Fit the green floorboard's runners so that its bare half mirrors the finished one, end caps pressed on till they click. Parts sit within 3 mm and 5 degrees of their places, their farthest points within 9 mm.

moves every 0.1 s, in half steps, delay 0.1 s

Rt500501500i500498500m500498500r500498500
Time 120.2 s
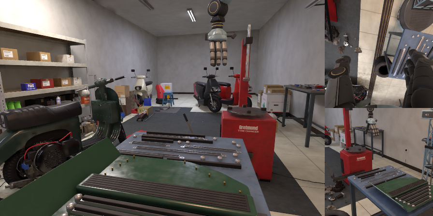C511 R574492523500600499486499401152t500408676i530590678m500590678r470590678e621337462

Rt500494496
Rt500509503i500480506m500480506r500480506
Rt500530510i500480506m500480506r500480506
Rt500530510i500480505m500480505r500480505
Rt500531508i500480503m500480503r500480503
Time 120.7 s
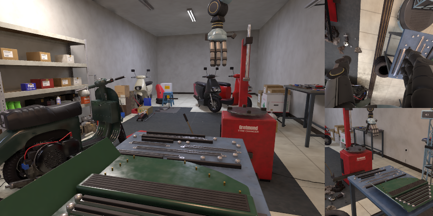C511 R574492523500600499486499401140t500414678i530576682m500576682r470576682e621337462

Rt500531504i500480502m500480502r500480502
Rt500526502i500480501m500480501r500480501
Rt500522500i500480500m500480500r500480500
Rt500516499i500480499m500480499r500480499
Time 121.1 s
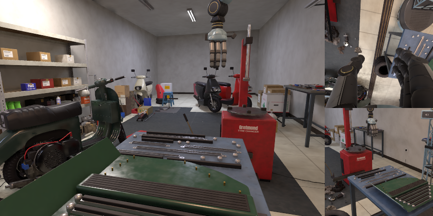C511 R574492523500600499486499401081t500449686i530553686m500553686r470553686e621337462

Rt500514497i500480498m500480498r500480498
Rt500514496i500480497m500480497r500480497
Rt500513495i500483496m500483496r500483496
Rt500513495i500487496m500487496r500487496
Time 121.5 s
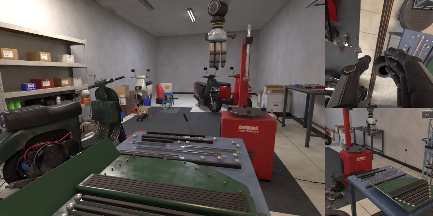C511 R574492523500600499486499401040t500467684i530530684m500530684r470530684e621337462

R499500497500502500500t500510495
R493506492500508500500t500510495i500494497m500494497r500494497
R483516482500518500500t500507496
R467528469500532500500
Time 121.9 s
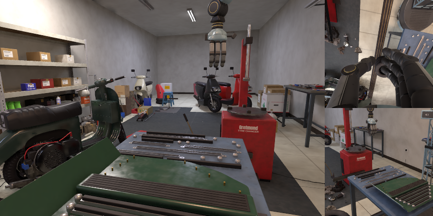C511 R574492522500600499484499401013t500481678i530517680m500517680r470517680e621337462

R455538458500546500500
R447548447500558500500t500502499
R442554440500564500500
R438556438500568500500
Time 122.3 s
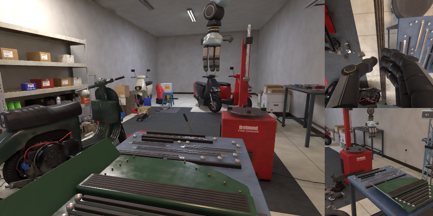C511 R566500514500600499456499410007t500484676i530515678m500515678r470515678e609338461

R438556438500568500500
R438556438500568500500
R440556439500568500500
R438556438500568500500
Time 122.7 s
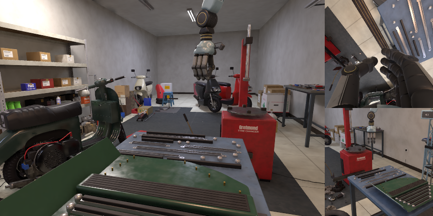C511 R554511502500600499420500440007t500485676i530515678m500515678r470515678e590342458

R438556438502568501500
R438556438500566500500
R440554439500566500500
R440556439500568500500
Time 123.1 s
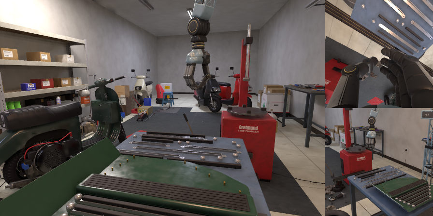C511 R541522490500600500401500483007t500485676i530515678m500515678r470515678e571348452

R438556438502568501500
R438556438500568500500
R438556438500568500500
R441556437499568502500
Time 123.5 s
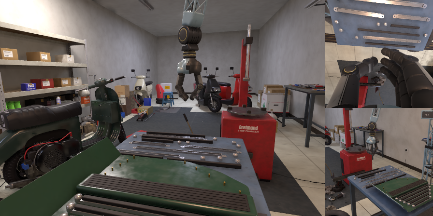C511 R529534478500600500405500530007t500485676i530515678m500515678r470515678e553357444

R438556438501566503500
R439554440502566501500
R441556437500566500500
R439556436500568500500
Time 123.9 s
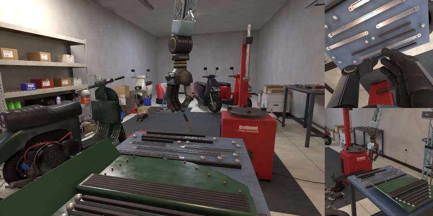C511 R517545466500600500429500570007t500485676i530515678m500515678r470515678e538367433

R440556439500568500500
R438558438500568500500
R440558439500566500500
R440558439501564503500
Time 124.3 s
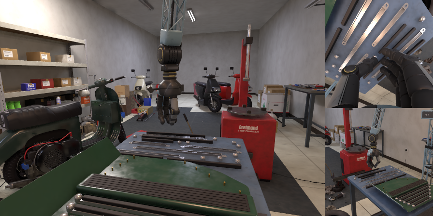C511 R505556453501600500469500595007t500485676i530515678m500515678r470515678e525378419

R444556443501562503500
R453550452502554501500
R461542459500544500500
R473530470500530500500e479540455
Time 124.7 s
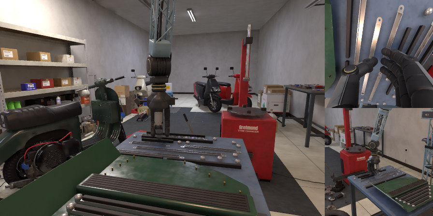C511 R494568442500600500511500599007t500485676i530515678m500515678r470515678e515391404

R483520482499520502500e488524471
R492510494e492512489
Re500502500
R500502500502500501500
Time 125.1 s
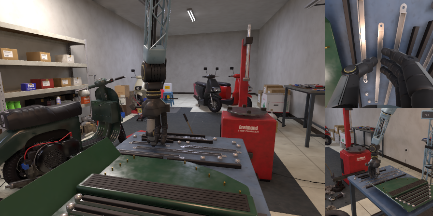C511 R490572437500600499527500596007t500485676i530515678m500515678r470515678e512397397

hold
hold
hold
R504506502
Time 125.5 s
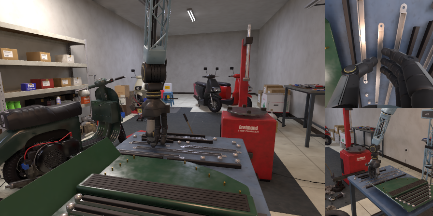C511 R490573437500600500527500596007t500485676i530515678m500515678r470515678e512397397

R507514504
R507520504
R504520502
R502518501
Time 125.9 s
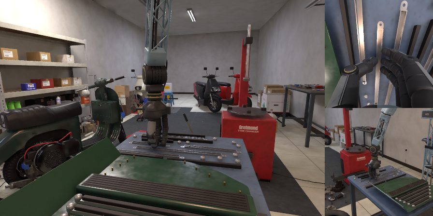C511 R490575438500600500527500596007t500485676i530515678m500515678r470515678e512399398

R502516501
hold
hold
hold
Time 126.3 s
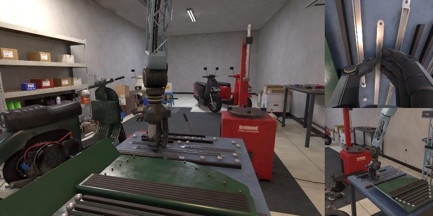C511 R491577438500600500527500596006t500485676i530515678m500515678r470515678e513402399

Ri500499499m500499499r500499499
R502502501
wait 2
Rr500499500
Rt500501501i500501501m500500501r500499501
Rr500500501
Rt500523488i500486494r500486494
Ri500486494m500500501
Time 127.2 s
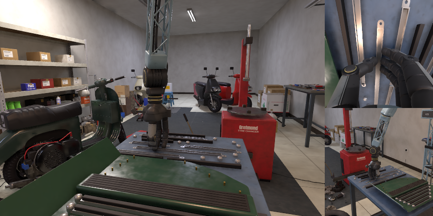C511 R491577438500600500527500596006t500486676i530515678m500515678r470514678e513401399

R501502503t500520489i500486494r500488494
Rt500517491i500487494
Rm500500499
Rr500492497
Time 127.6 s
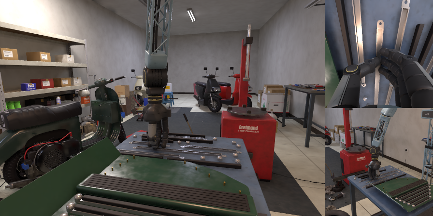C511 R491577438500600500527500596000t500492673i530510676m500515678r470510676e513401399

hold
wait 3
R500492500
R500480500
R497460496
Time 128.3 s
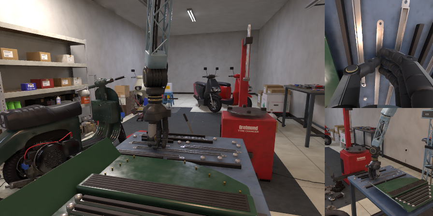C511 R491577438500600500527500596000t500492673i530510676m500515678r470510676e513401399

R499446488
R494442469
R491450448
R486468420
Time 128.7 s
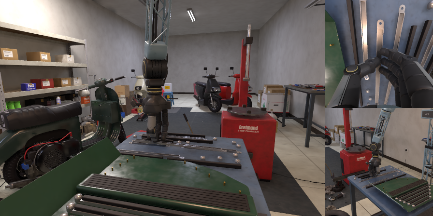C511 R490567436499600500527500596000t500493673i530510676m500515678r470511677e512391397

R483484400
R480498388
R480500385
R481500383
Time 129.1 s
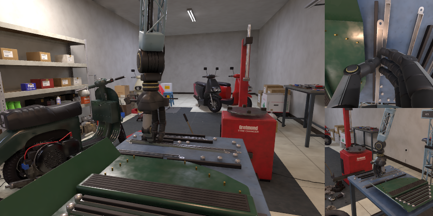C511 R487563417499600500527500596000t500493673i530510676m500515678r470511677e509385386

R480500381498500499500
R481500383
R482500389
R483502405
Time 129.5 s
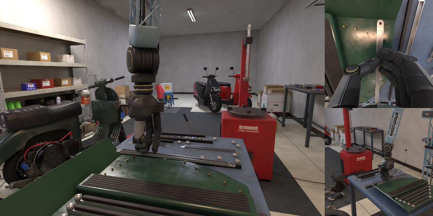C511 R483563394500600500527500596000t500493673i530510676m500515678r470511677e506384369

R485504422e496508423
R491506445
R495506463498498499500
R498504483
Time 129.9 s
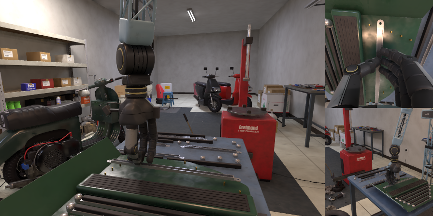C511 R480564378500600500527500596000t500493673i530510676m500515678r470511677e505384354

hold
R500500500
hold
hold
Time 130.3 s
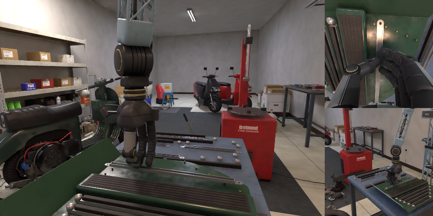C511 R480565375500600499526500596000t500493673i530510676m500515678r470511677e505385352

R497502489500502500500
R495504479
R495506475
R496508482
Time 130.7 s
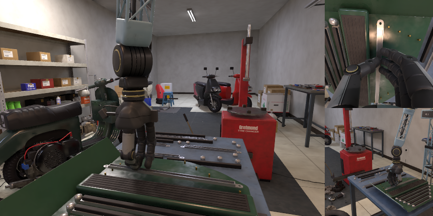C511 R479565373500600499527501596000t500493673i530510676m500515678r470511677e505386350

R497510494500502500500
R498512499
R500514500
R500516500
